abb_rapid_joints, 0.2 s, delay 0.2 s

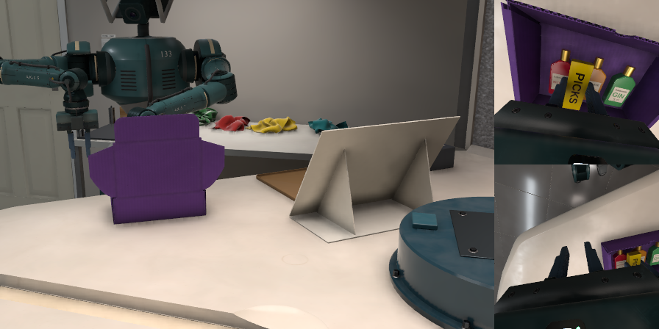R joints 100 61 -101 127 93 -85 66, 361 -225 142, 0 1 -100, 1 100 1, 30. L joints 84 -3 -99 58 90 -79 62, 512 -62 51, 0 -1 -100, 0 100 -1, 34. Torso joints 434. Base. Camera 2005 -180 542, -93 25 -27, 26 96 -1
T_ROB_R: MoveAbsJ [100.3,60.6,-101.3,126.5,92.9,-84.7,65.9], vmax, fine, tool0;
T_ROB_R: g_MoveTo 29.8;
T_ROB_L: MoveAbsJ [84.0,-3.4,-98.9,58.0,89.8,-79.4,62.1], vmax, fine, tool0;
T_ROB_L: g_MoveTo 34.3;
Set_torso [433.7];
Set_base [0.0,0.0,0.0];

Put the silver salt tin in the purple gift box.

T_ROB_L: MoveAbsJ [83.6,-3.4,-98.9,58.1,89.5,-79.2,62.1], vmax, fine, tool0;
T_ROB_L: g_MoveTo 45.4;
Set_base [0.0,0.1,0.0];
